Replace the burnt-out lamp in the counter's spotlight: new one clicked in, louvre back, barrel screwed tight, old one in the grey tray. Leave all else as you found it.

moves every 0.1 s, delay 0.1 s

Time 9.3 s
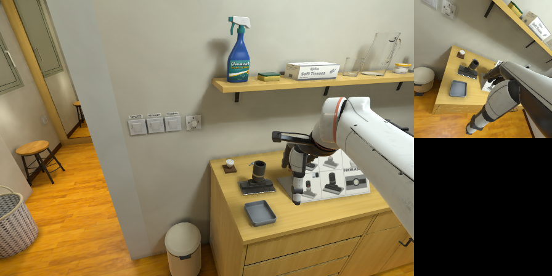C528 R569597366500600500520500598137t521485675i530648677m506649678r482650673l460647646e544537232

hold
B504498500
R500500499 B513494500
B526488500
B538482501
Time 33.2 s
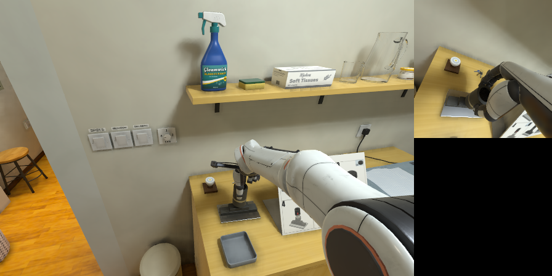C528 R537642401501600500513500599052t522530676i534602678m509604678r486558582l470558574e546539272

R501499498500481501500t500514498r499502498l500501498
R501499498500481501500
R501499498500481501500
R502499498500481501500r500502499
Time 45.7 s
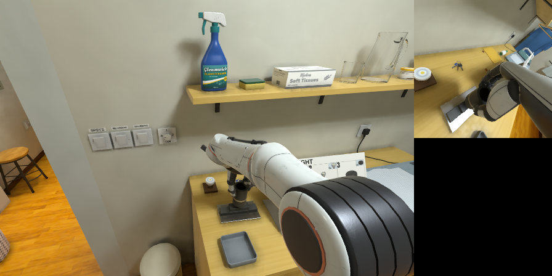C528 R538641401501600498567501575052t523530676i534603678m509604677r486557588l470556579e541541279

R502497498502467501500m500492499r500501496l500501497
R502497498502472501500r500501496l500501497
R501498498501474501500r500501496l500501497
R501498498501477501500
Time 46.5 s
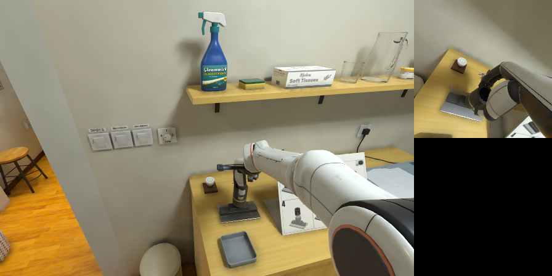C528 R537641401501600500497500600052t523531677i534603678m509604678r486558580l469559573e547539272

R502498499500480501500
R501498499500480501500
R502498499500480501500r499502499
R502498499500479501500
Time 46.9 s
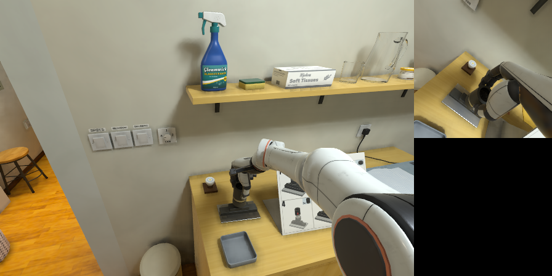C528 R538641401501600500467501594052t523531677i534603678m509604678r486560579l469559572e549539275

R501497499500478502500
R501497499500475502500
R502498499500470501500
R502497499500467501500
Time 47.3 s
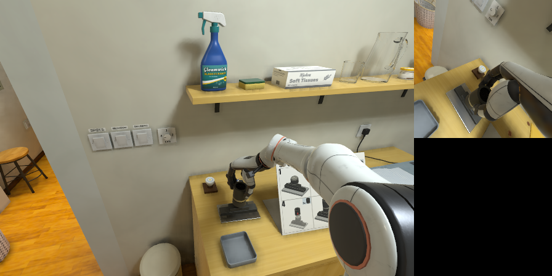C528 R538641401501600500434500575052t522531677i534603678m509604678r485561579l469560572e552542282

R502497499499462501500
R502497499499457501500
R501497500499455501500
R501497500499455501500
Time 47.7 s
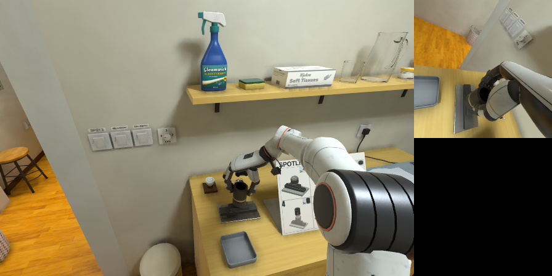C528 R538641401501600501403500522052t522530677i534603678m509604678r485561579l469560572e556551298

R501497500498467501500
R501497500498485500500
hold
hold
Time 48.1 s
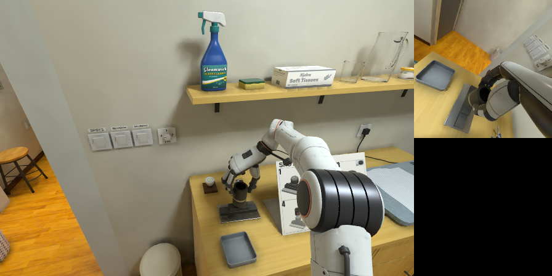C528 R538641401500600500400500492052t522531677i534603678m509604678r485561579l469560572e556558307

R501499499500500500500
hold
hold
hold
R500498499500501500500t500511498i499495499m500494498
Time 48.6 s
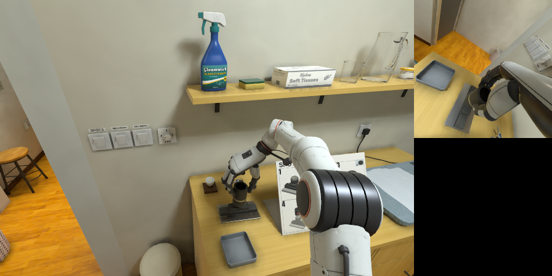C528 R538641401500600501400500492052t522531677i534603678m509604678r485561579l469560572e556558307

R500497499t500504499i500498499m500497499
R500497499500501500500t500499500i500501500m500501500
R500497499500504500500t500499500i500501500m500501500
R500497499500520500500t500499500i500502500m500502500
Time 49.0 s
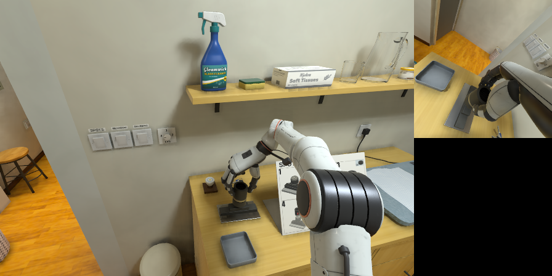C528 R538640401500600500400500499055t522528677i534604678m509605678r485561579l469560572e556558306

R500499499500536500500t500498500i500503500m500503500
R500499498501543501500t500494500i500505500m500505500r500499501l500499501
R500500497502544501500t500493500i500505500r500498506l501498505
R500500498502542500500t499496500r500498505l501498504
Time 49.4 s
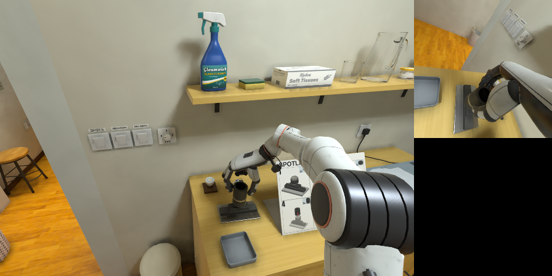C528 R538641401500600499415500553065t522523677i534609678m509610678r486560581l468558573e554547291

R500499498502537499500r500498509l501498508
R500499498502534499500r500499506l500499505
R500499498502529500500r500500505l500500505
R499499498501524499500r500500503l501500502
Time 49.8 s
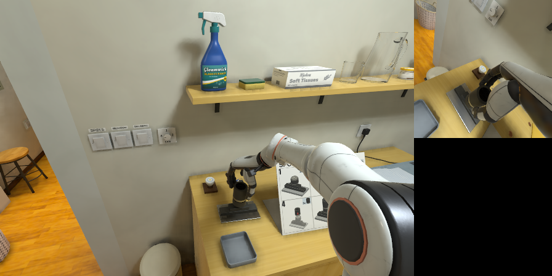C528 R538641401499600499452500588067t521522677i534610678m509610678r486558590l469557581e550541278

R500500499501521499500r500500503l501500502
R500500499501520499500l501500502
R500500498501520499500r500499502l500499502
R499499499501520499500
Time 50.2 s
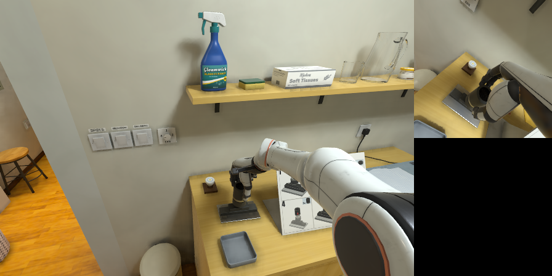C528 R538641401499600499481500598067t521522677i534610678m509611678r486558593l469556584e548539273

R500499499500519499500r500499501l501499501
R500499499500519499500
R500499499500519499500
R500500499500519499500
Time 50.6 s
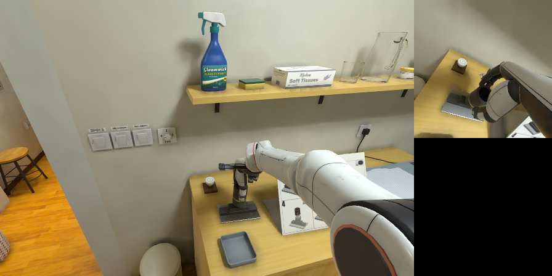C528 R537641401499600500511501599067t521522677i534610678m509611678r486557594l470555585e546538272

R500500499500521498500
R500500499500525498500
R501499500500527499500
R501499500500529499500
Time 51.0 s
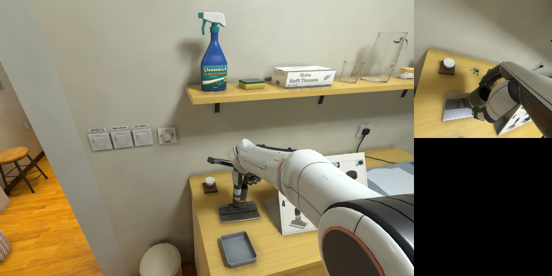C528 R537641401499600500545500589067t521522677i534610678m509611678r486557594l470555585e544539274

R501500500500536499500
R501500500499543499500
R501500500499546499500
R501501500499546499500
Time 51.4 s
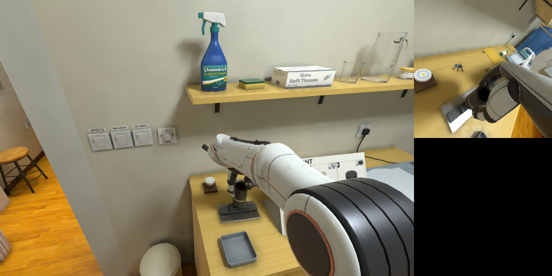C528 R538640402498600501588501547067t521522677i534610678m509611678r486557594l470555585e538544285

R501501499498546499500
R501501499498544499500t500502500m500498500
R500502499498530499500t500507500i500494501m500493500
R501502498498511500500t500513500i500488501m500488500
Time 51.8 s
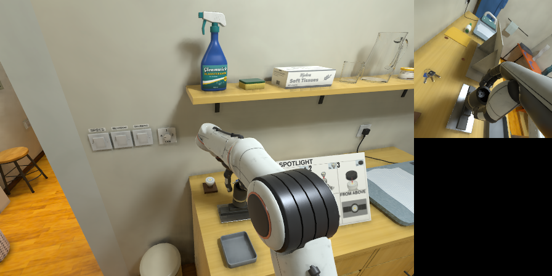C528 R538641402500600501599500489064t521524677i534609678m509608678r486557594l470555585e532555302

R502500497499487500500i500488500m500489500
R501499498499467500500t500501499i500501499m500500499
R500499498500456500500t500507498i499502499m500499498r500501497l500501497
R500499498500453500500t500513497i499499499m500496498r500500496l501500496
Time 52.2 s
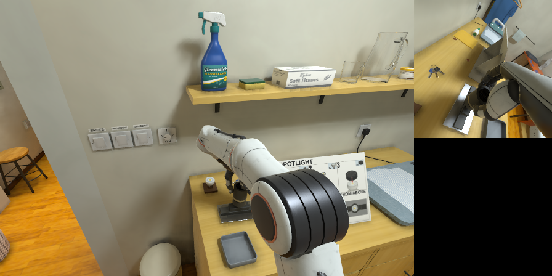C528 R538641402500600499593500536054t522529676i534604678m509604678r486557592l470556583e535548292

R500498497501453500500i499496499m500495498r500500496l501501496
R500498497501454500500t500515497i499493499m500492498r500500496l501501496
R501498497501457501500m500491498r500500496
R501498498501465501500r500501496l500501497
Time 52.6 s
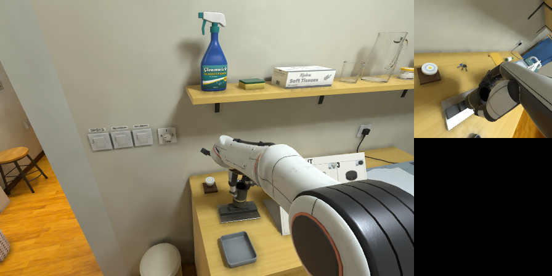C528 R537641401501600498557501582052t522531676i533603678m509604678r486557587l470557579e542540277

R501498498501471501500t499513498r500501496l500501497
R501498498501473501500r500501496l500501497
R501498498501476501500
R501498498501479501500i500494499r500501496l500501497
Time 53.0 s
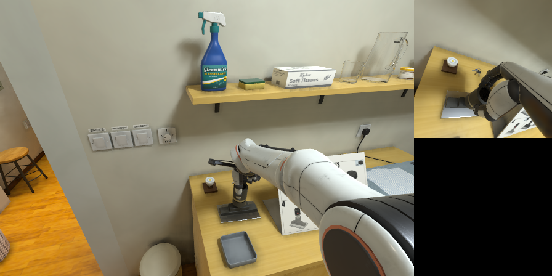C528 R537641401501600499519501598052t522531676i533603678m509604678r486558583l470558575e545539272

R501498498501480501500
R501498498500481501500
R501498498500481501500r499502499l500501499
R501498498500480502500
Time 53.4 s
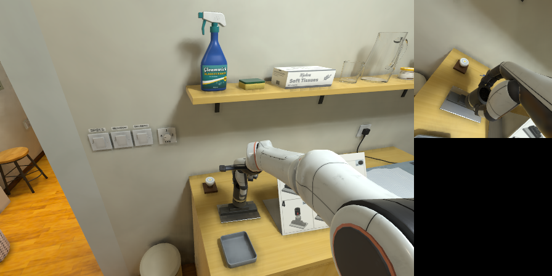C528 R537641401501600500490501599051t521531676i534603678m509604678r486559580l469559573e547539272

R501498498500480502500
R501498498500480501500
R501498498500480501500
R501498498500479501500
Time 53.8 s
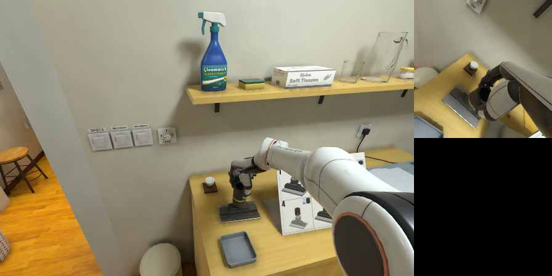C528 R538641401501600500461500592051t521531676i534603678m509604678r486560580l469560572e549540276

R501498499500475501500
R501497499499471501500
R501497499499469501500
R501498499499463501500
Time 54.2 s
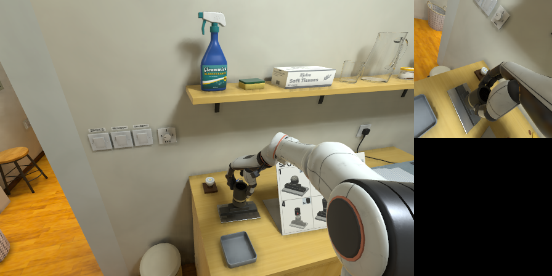C528 R538641401501600500427501568052t521531676i534602678m509604678r486560580l469560572e552543284

R501497499499459501500
R501499499499456501500t502514498i499494499r500501499
R501499499498456501500
R502499499498466501500
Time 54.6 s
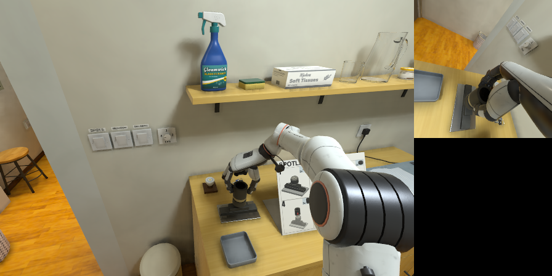C528 R538640401501600502400500504052t522531677i534602678m509604678r486561579l469560572e556553301

R501500499498484501500
hold
hold
hold
